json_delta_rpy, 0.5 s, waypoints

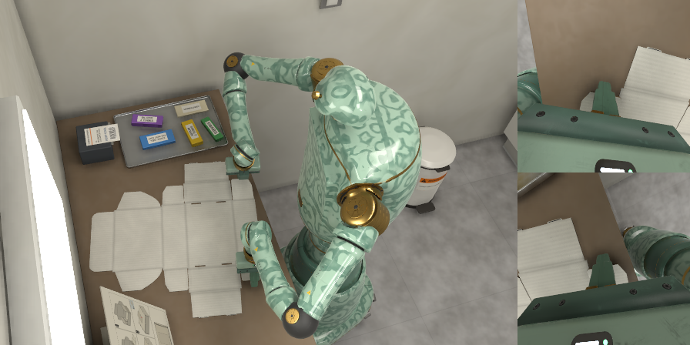R 316 -175 31, 1 -24 -97, -100 0 -1, 0. L 318 224 31, 1 24 -97, 100 0 1, 0. Base. Camera 492 994 1705, -12 -57 -81, -99 13 5

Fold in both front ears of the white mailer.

{"right": {"position": {"x": 0.4, "y": 55.1, "z": 46.3}, "rotation": {"roll": 8.7, "pitch": -0.1, "yaw": -0.2}}, "left": {"position": {"x": -2.0, "y": -55.6, "z": 45.0}, "rotation": {"roll": -8.5, "pitch": 0.3, "yaw": -0.1}}}
